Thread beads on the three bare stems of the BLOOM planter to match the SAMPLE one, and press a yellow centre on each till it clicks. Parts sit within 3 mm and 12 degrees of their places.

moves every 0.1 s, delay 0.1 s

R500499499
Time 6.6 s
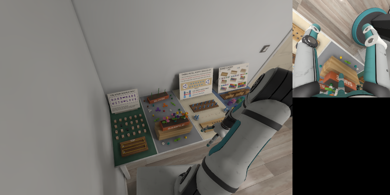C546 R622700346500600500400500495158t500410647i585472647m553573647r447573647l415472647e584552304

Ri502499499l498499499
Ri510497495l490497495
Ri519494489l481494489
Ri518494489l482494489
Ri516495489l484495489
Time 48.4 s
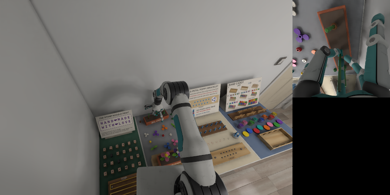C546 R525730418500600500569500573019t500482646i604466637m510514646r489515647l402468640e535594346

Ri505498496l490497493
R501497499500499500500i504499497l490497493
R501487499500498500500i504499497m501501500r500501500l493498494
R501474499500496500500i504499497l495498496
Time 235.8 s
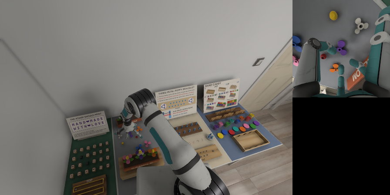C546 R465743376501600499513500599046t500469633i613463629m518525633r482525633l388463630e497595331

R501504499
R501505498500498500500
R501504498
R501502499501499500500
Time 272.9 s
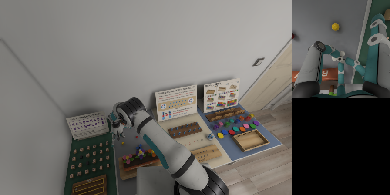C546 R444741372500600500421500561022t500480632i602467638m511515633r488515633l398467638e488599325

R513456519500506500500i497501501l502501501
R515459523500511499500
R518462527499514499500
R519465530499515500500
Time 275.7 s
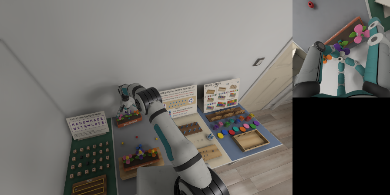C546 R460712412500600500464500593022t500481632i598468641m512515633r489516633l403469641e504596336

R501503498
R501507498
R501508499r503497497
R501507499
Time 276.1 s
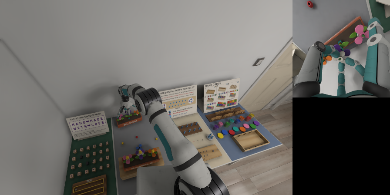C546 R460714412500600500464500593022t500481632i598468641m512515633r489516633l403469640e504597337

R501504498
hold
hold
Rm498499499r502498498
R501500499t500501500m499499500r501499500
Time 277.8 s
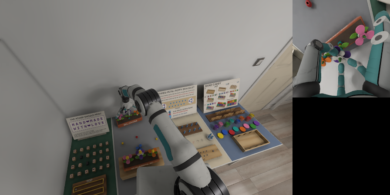C546 R460716412500600500464500593035t500474632i609465633m515521632r485521633l391464632e504599337

R501487498i502499498
R501478496500499500500l497499497
R499474483l497499497
R497477468500498500500l496499496
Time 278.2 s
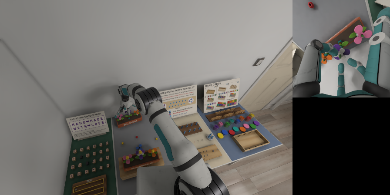C547 R460710411500600500463500593035t500474632i610464632m515521632r485521633l390464632e504591334

R496485466i502499498
R497493473500499500500
R499498485
Ri504499496
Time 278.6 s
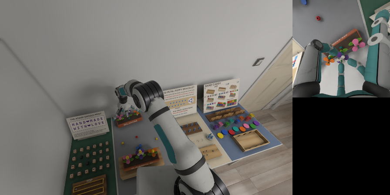C546 R458704398500600500461500592035t500474632i609464632m515521632r485521633l389464631e504581329

hold
hold
hold
Rt500493506m504506506r495506506
Rt500477514m516522515r484522515
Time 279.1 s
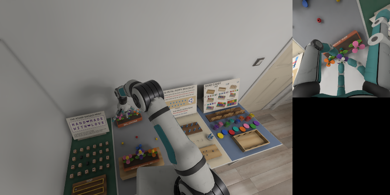C546 R458705398500600500461500592035t500474633i610464632m515521633r485521633l389464631e504581329

Rt500456516m527537516r473537516
Rt500450508i503499498m532544507r469543507
Rt500464501m522530500r479530500
Rt500478497i503499497m513518497r487518497
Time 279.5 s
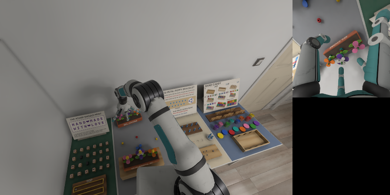C546 R458705398500600500461500592135t500425649i611464631m545562650r455561650l389464631e504581329

Rm505507498
Ri501500499
hold
hold
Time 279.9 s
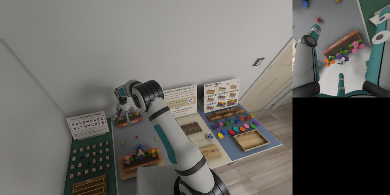C546 R458705398500600500461500592158t500411647i613463629m553573647r447573647l389464631e504581329

R501500497t500504500m499499500r501498500l498499498
R501502495t500508500m497496500r503495500
R500502494500499500500t500510500m495493500r505493500
R500502494t500510499m494492499r506492499
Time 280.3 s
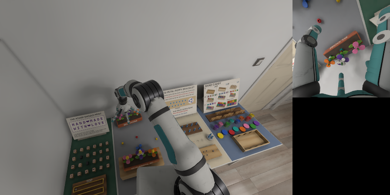C546 R458705397500600500461500592154t500417647i613464629m551570647r449569647l389464631e503581329

R500502494t500508499m494492499r506492499
R501502494t500506500m494492500r506492500
R501502494500499500500t500505500m494492500r506492500
R500503494t500505500m494491500r506492500
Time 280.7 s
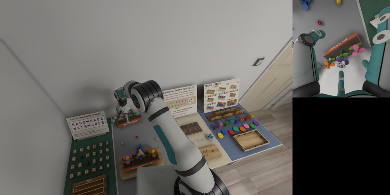C546 R458707395500600500460500592132t500426646i613464629m544560646r456560647l389464631e503580328

R500503493t500506500m493491500r506491500
R501504492500499500500t500507500m493491500r500501500
R501506490t500507500m493491500
R500508488499499500500t500508500m493490500
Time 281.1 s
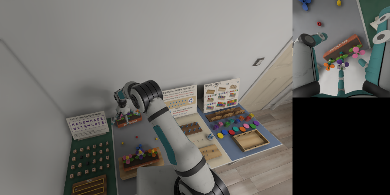C546 R457708392500600501459499591116t500435647i613464629m535549647r457559646l389464631e502579327

R500510488t500507500m493490500r502497501
R500511488497499500500t500507500m493490500r503496502
R501513487497498500500t500506500m493490500r505495503
R501514487t500505500m493490500r507493504
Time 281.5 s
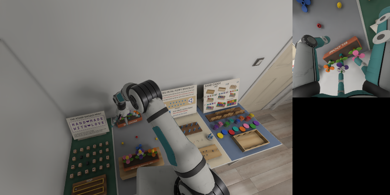C546 R456710389500600504458497591110t500443647i613464629m527537647r448570643l389464631e500578326

R501513486t500506500m493490500r508492505
R501514486494499500500t500508500m493491500r509491506
R501515486494498500500t500510500m493491500r510489507
R502516486t500511500m493491500r512488508
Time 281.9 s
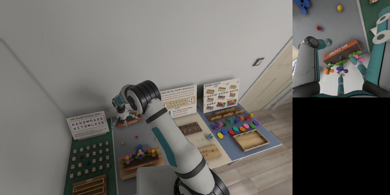C546 R456712386500600506457495590106t500450647i613464629m520527647r439579639l389464631e499578325

R502516487t500511500m497495500r514486510
R502516486492498500500t500511500m497496500r515484512
R502516486t500511500r516482514
R502517486492498500500t500511500r518481516
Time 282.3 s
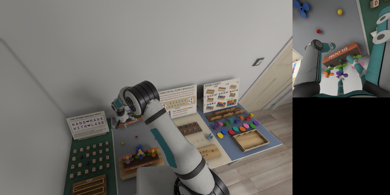C546 R455715382500600507456494589100t500466647i613464629m514519647r429592630l389464631e498578324

R502517485492497500500t500509500r519479518
R502516485t500502498i499500501m497495498r524473522l499500499
R502516486491498500500t500504497i496501504m497495497r527468523l501500501
R501509491494498501500t500504497i495502505m497495497r514482507l502501502
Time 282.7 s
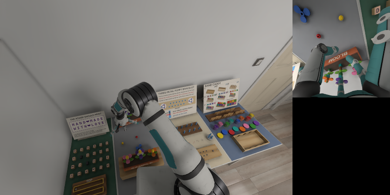C546 R455720377501600505454496589082t500475646i613464629m512517647r440581641l389464631e496579323

R501505491t500498502i501500499m502503501r501500500l498499498
R501505490t500499503r499502499l497499497
R500505490499499500500t500500502r500500499
R499506490t500503500r504494499
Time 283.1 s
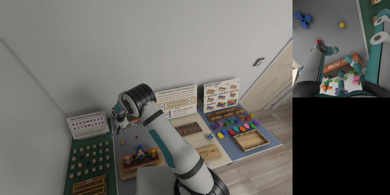C546 R455724372500600500452500588071t500475647i612464630m512517646r450569647l389464631e496581323

R499506490500499500500r506492500
R500506489500498500500r506492499
R500506490r506491500
R499506491500499501500r506491500
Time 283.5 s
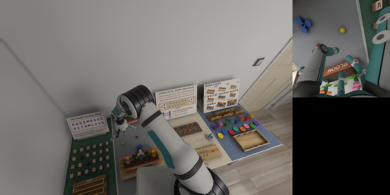C546 R454727368501600500450500587062t500478646i613464629m513518646r457559647l389464631e494582323

R500506491r507491500
R500507490500499500500r507491500
R500507490r507491500
R500507491500499500500r507491500
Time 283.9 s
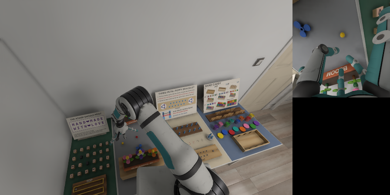C546 R454731364500600500449500586053t500478646i613464629m513518646r465548647l389464631e492584322

R500506491r507490500
R499506491500499500500r507490500
R499506491r507490500
R500507491500499500500r507490500
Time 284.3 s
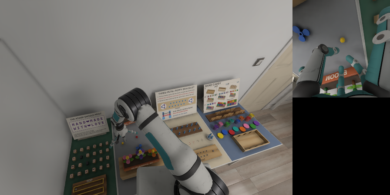C546 R453734361500600500448500585044t500478646i613464629m513518646r473537647l389464631e491585321

R501506492500498500500r507490500
R500505493r507491500
R500505495r507491500
R501505496r507491500
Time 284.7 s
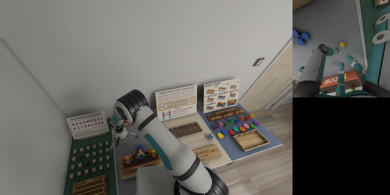C546 R453737358501600500446501584036t500478646i613464629m513518646r480527647l389464631e490586321

R501504497500499501500t500507497i498500502m496495497r503496497l499500499
R501503497t500500501i500499500m500500501r501499499l498500498
R501504497t500499501i500499500m501501501r501498500
R500504497t500502499i499500500m499498499r502497499l498499498
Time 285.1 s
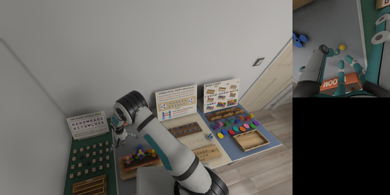C546 R453739357500600500446500584025t500481645i612463629m511516645r486520645l390464632e489588321

R500504497t500499500i500501500m501501500r502497501l496499496
R501503497501499500500
R501502498l497499497
R501500499500500500500
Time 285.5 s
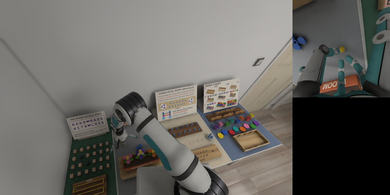C546 R453741356500600500445500584026t500479646i612464630m512517646r487518646l389464631e488589321

hold
hold
hold
R499502498
R498505497
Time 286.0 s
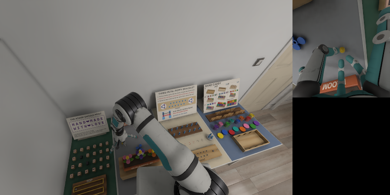C546 R453742356500600500445500584027t500479646i613464629m513518646r487518647l389464631e488589321

R499509498
R500512499
R501511499
R501508499
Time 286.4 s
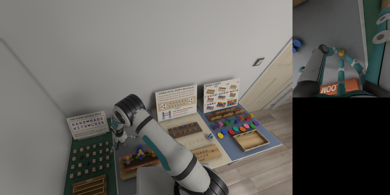C546 R452747355500600500445500584027t500479646i613464629m513518646r487518647l389464631e486594322

hold
hold
R501499499
hold
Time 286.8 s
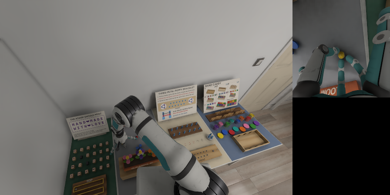C546 R452748355500600500445500584027t500479646i613464629m513518646r487518647l389464631e486595322

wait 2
Rt500503500m498498500r502497500l498499498
Rt500506500m496495500r503496500
Rt500504500m497496500r503495500
Rt500504500m497496500r503495500
Rt500504500m497496500r503495499
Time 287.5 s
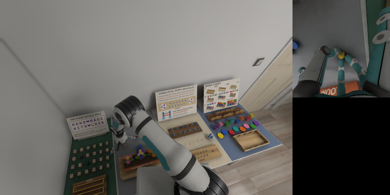C546 R452748355500600500445500584018t500483646i613464629m510514647r490514647l388463630e486595322

Rt500504500m497496500
Rt500502498i499500501m499498498r502497498l501500500
Rt500505496i495501504m497496496r504495496l503501503
Ri494502505r504496497l507502506
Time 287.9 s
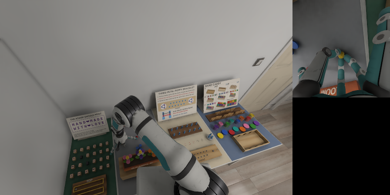C546 R452748355500600500445500584014t500485647i613464629m509512647r491512647l388463630e486595322

Ri494502505m497496498l506502505
R501493500t500506497i494502505l506502504
R501483501500501500500i494502505l505502504
R499472508500505500500i494502504r503496498l506502504
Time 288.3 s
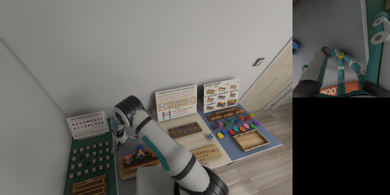C546 R452746355500600500445500584013t500485646i605466636m509512646r491511647l397466637e487592321

R498465520500509500500i494502504m496496497l506502504
R496463530500511500500i493502504r504495497
R495465535500511500500i493502504m496495497l505502503
R494468538500511500500i493502504m497495497l505502503
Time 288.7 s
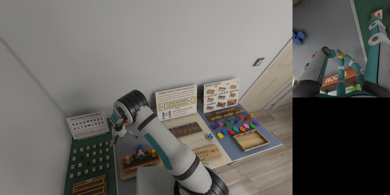C546 R451734363500600500455500589013t500485646i598468640m509512646r491511647l402468641e491586322

R494470540500512500500i494502503
R494472541500512500500
R494473541500512500500i497501502l503501501
R494474542500512500500
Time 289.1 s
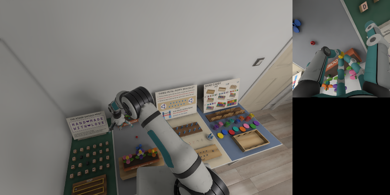C546 R447719384500600500474500597013t500485646i591471644m509512646r491511647l407470644e495587327

R493476543501511500500
R495484537501510500500l502501501
R497494526500508500500
R498500515500505500500
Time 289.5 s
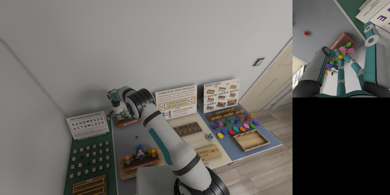C546 R444711401500600500490500600013t500485646i590471645m509512646r491511647l410471645e496596331

hold
hold
hold
hold
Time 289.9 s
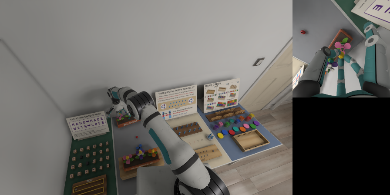C546 R444711404500600500493500600013t500485646i589471645m509512646r491511647l411471645e496598332

hold
R499501499
R497503499
R498505499
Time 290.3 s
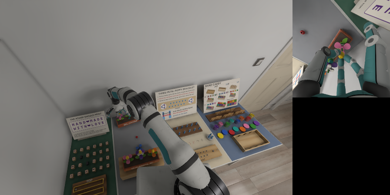C546 R443712404500600500493500600013t500485646i589471645m509512646r491511647l411471645e496599332

R500506499
R501507498
R501508498
hold
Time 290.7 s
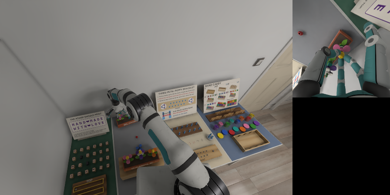C546 R442716403500600500493500600013t500485646i589471645m509512646r491511647l411471645e496601332

hold
R501498499
hold
Rt500508497i502500499m494494496r506494496l498499499
Rt500515491i504499497m490488491r510488491l496498498
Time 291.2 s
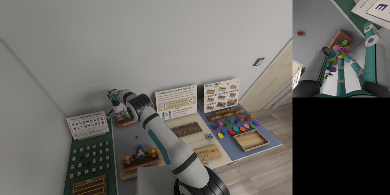C546 R443717403500600500493500600012t500486646i589471645m509512646r492511647l411471645e495602332

Rt500523484i503499498m485481485r515482485
Rt500524483i501499499m485481484r515481484l499500500
Rt500522484i498500501m486481484l502501501
Rt500517488m490485488r512486487
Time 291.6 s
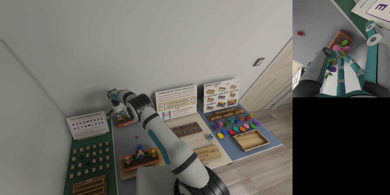C546 R442715404500600500493500600002t500492642i592470643m506508644r493506644l407470644e495602332

R501504498t500513492i499500501m492488491r510489491l501500500
R501505498t500509494i502500499m494491493r508492493l498499499
R501507498t500505497i504499498m496494496r506495496l496498498
R501509498t500501499i506498496m498497498r504498498l494498496
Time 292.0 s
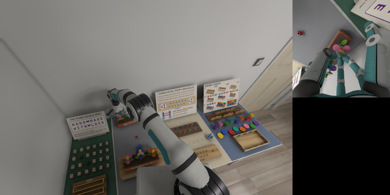C546 R442715404500600500493500600002t500492643i591470644m506508644r493506644l409470644e495602333

R501510498t500498501i508497495m501500500r502501500l492498495
R501499499500500500500i509497495l491497495
Ri508498495l492497495
Rm499500500l495498496
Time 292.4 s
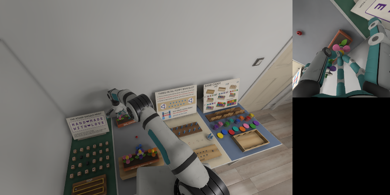C546 R442716404500600500493500600004t500490643i600467639m507508644r493506644l400468639e495603333

R501499498i503499498l495498496
Ri502499498
hold
Ri501500499
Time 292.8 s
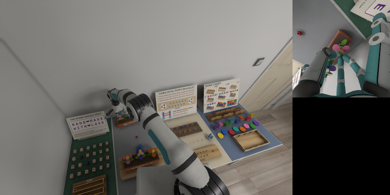C546 R442716404500600500493500600004t500490643i605466636m507509645r494507645l394465635e495602332

R501499498i501500500m499500500r501500500l500501500
Rm500501500r499500500l502501502
R501499498t500499500i499500501
Rm501501500r499501500
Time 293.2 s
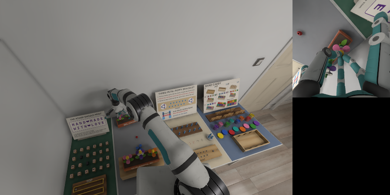C546 R442715404500600500493500600006t500490643i606466635m508510645r493507645l395466636e495602332

Rt500498500m501501500
Rt500497500m501502500r499502500
Rt500494500i501500499m503505500r496506500l499499499
Rt500493502i504499496m504506501r494510501l496499497
Rt500493503i506498495r495509502l495498495
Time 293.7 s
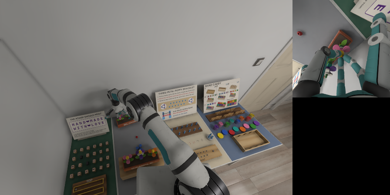C546 R442716403500600500493500600014t500485643i606466636m510513645r491511644l394465635e495602332

Ri506498495m502504502r497505502
R501498499t500497501m501502501
R501497499i501499498
R502490498
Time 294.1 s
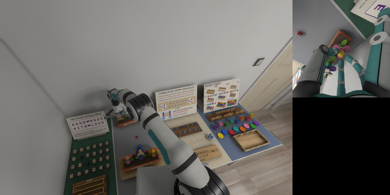C546 R442715403500600500493500600026t500479646i612464630m512517646r487518646l393465635e495602332

R504480498i501500499
R516481492
R533490484i502500498
R545500479i504499496
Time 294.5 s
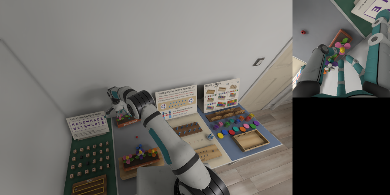C546 R447710401500600500493500600027t500478646i610464632m513517647r487518646l393465635e499590330

R547507477
R546512477500501500500i502499498
R545514478i502499498
R546514478i502499497
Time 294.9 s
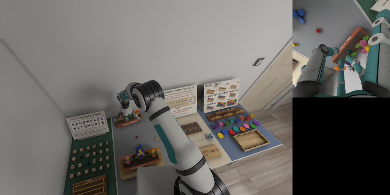C546 R467714392500600501494499600027t500478646i610464632m513517647r487518646l393465635e507578329

R546515478i504499496
R545516478
R545517478i504499496
R545517478
